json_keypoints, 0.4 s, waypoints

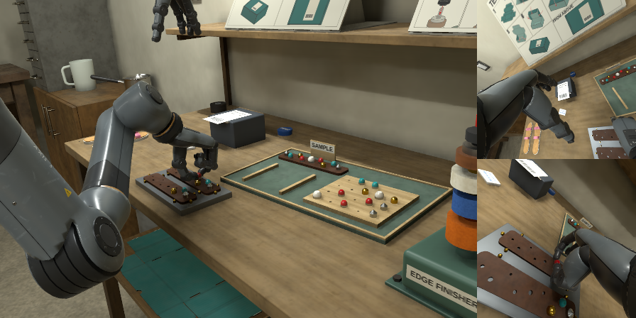R 547 -176 26, 5 -2 -100, 94 -33 5, 1, tips 16 34 107, 25 56 109, 6 45 64, -14 43 57. L 617 -94 324, 0 0 -100, -100 0 0, 96, tips 17 13 122, 29 -106 123, 6 -107 125, -18 -107 121. Camera -114 -773 392, 75 56 -35, 57 -82 -8
{"right": {"points": [541.2, -174.3, 145.4, 537.4, -173.1, 25.0, 556.8, -179.8, 26.1], "thumb": [16.3, 33.5, 107.3], "index": [24.7, 56.0, 109.5], "middle": [5.6, 45.1, 63.8], "ring": [-13.6, 42.9, 56.9]}, "left": {"points": [617.2, -93.8, 444.1, 559.3, -93.8, 324.0, 675.3, -93.8, 324.2], "thumb": [16.8, 12.6, 122.0], "index": [29.1, -106.0, 123.5], "middle": [5.6, -106.9, 124.6], "ring": [-18.0, -107.0, 121.0]}}

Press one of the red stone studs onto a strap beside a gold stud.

{"right": {"points": [541.1, -173.5, 148.5, 537.0, -172.4, 28.2, 555.9, -178.9, 29.1], "thumb": [18.7, 42.8, 104.0], "index": [23.8, 45.6, 103.1], "middle": [5.6, 45.1, 63.9], "ring": [-13.5, 43.0, 56.9]}, "left": {"points": [618.6, -93.8, 443.2, 560.6, -93.8, 323.3, 676.6, -93.8, 323.2]}}
